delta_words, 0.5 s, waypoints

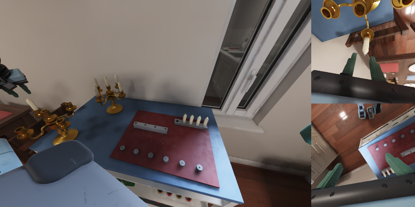R 249 106 50, 0 100 0, -86 0 50, 110. L -661 261 443, -31 89 35, -72 2 -69, 33. Base. Head 30 36. Camera 585, 0 59 81, 100 0 0

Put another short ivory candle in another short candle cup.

R right 0 L right 0 B543432532
